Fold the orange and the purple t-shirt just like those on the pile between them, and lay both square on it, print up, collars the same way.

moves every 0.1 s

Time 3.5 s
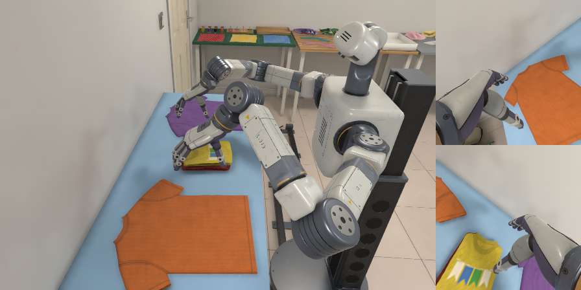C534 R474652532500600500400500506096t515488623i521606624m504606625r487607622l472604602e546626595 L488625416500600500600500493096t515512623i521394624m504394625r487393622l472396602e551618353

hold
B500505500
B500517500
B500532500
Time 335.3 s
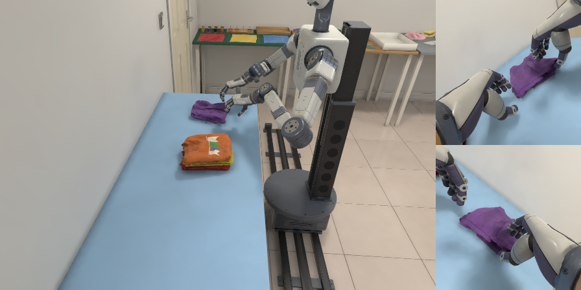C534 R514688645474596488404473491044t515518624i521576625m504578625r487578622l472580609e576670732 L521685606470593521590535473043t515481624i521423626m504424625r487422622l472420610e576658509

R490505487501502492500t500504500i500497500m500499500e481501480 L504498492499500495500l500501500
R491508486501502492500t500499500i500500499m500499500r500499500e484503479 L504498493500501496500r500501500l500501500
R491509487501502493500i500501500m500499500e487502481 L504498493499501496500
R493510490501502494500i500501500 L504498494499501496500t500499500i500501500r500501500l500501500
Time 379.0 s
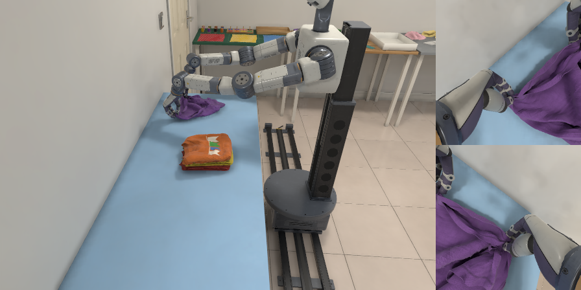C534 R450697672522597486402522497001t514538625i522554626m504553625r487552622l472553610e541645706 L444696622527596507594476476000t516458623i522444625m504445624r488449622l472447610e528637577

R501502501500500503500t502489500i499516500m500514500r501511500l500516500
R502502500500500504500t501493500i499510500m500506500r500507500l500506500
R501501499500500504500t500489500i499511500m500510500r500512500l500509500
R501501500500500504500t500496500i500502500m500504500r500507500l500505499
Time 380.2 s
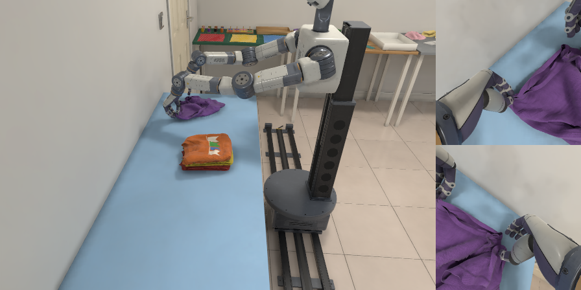C534 R449690674507599489400507498040t515519624i521574625m504574625r488574622l473576609e545648714 L444696622527596507594476476000t516458623i522444625m504445624r488449622l472447610e528637577

R497479505
R497481505502500501500
R498485504502500501500
R498489503
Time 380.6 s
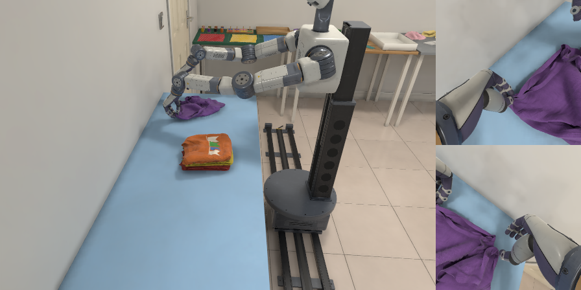C534 R448682676506600492400505498040t515519624i521574625m504574625r488574622l473576609e544645715 L444696622527596507594476476000t516458623i522444625m504445624r488449622l472447610e528637577

R499493502
hold
hold
hold
L499500497
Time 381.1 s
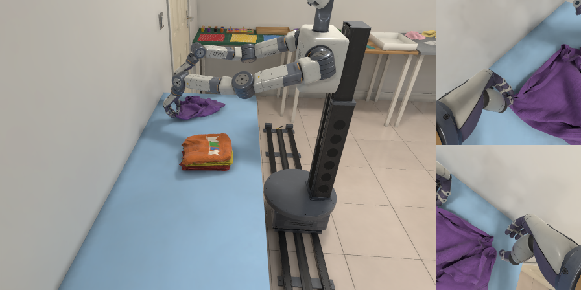C534 R448680677505600493400505498040t515519624i521574625m504574625r488574622l473576609e544644715 L444696622527596507594476476000t516458623i522444625m504445624r488449622l472447610e528637577

L497500494
L496499490500500501500
L496499488
L495500485500500501500
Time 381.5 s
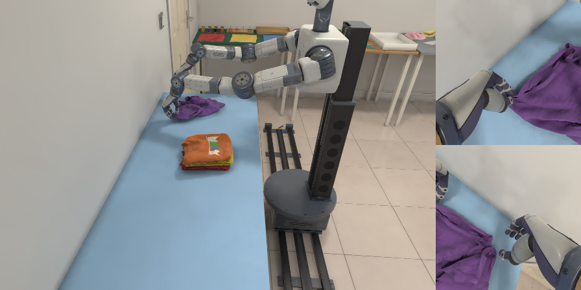C534 R448680677505600492400505498040t515519624i521574625m504574625r488574622l473576609e544644715 L442695618526596507594477476000t516458623i522444625m504445624r488449622l472447610e528637575

L495500486501500501500
L496500486501500502500
L497500486
L497500487500500501500
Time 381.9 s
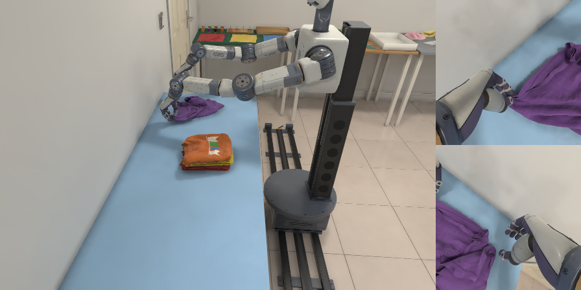C534 R448680677505600492400505498040t515519624i521574625m504574625r488574622l473576609e544644715 L440695612524597508595479475000t516458623i522444625m504445624r488449622l472447610e528638572

L497500487500500501500
L497500487
L497501487500500501500
L497501486501500502500
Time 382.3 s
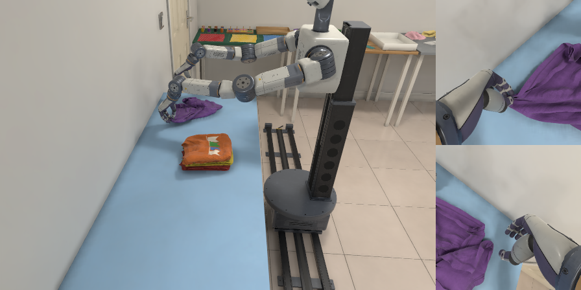C534 R448680677505600492400505498040t515519624i521574625m504574625r488574622l473576609e544644715 L439695607523597508595480475000t516458623i522444625m504445624r488449622l472447610e528638569

L498501487
L498500489
L498500491500500501500
L498500494
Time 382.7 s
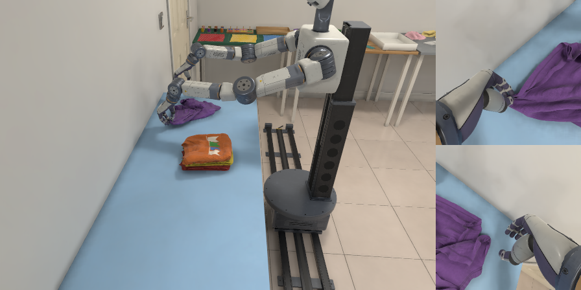C534 R448680677505600493400505498040t515519624i521574625m504574625r488574622l473576609e544644715 L438696603521597509595482475000t516458623i522444625m504445624r488449622l472447610e529639565

L499501496
L500500498
hold
hold
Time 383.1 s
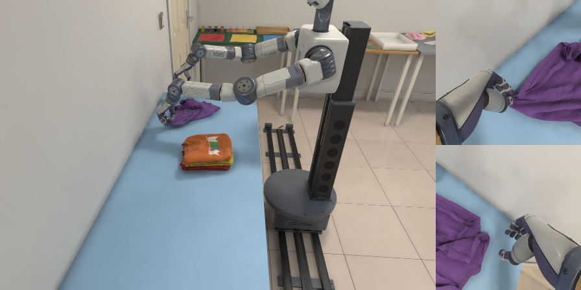C534 R448680677505600493400505498040t515519624i521574625m504574625r488574622l473576609e544644715 L438696601520597509595482475000t516458623i522444625m504445624r488449622l472447610e529639565

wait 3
R500501495
R499502489501499501500t500501500m500499500
R499503482
R499504477501498501500t500502500i500499500m499500500r500499500l500499500
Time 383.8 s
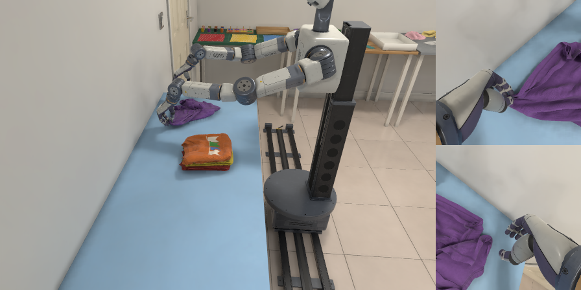C534 R448681674505600493400504497039t515520624i521574625m504574625r488574622l473576609e543644713 L438696601520597509595482475000t516458623i522444625m504445624r488449622l472447610e529639565

R499506476501498502500t500501500m500499500
R500507476t500501500m500499500
R500507479500498502500
R500507479501498502500t500501500i500499500r500499500l500499500
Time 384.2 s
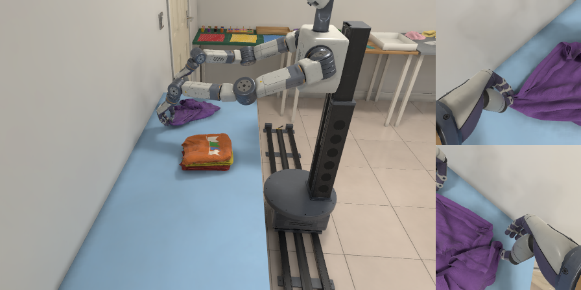C534 R447683663502600494400502494037t515521624i521573625m504573625r488574622l473576609e542646708 L438696601520597509595482475000t516458623i522444625m504445624r488449622l472447610e529639565

R500509479502498502500
R500510479502498502500e498501490
R500511481501498502500m500499500
R500511483501498503500
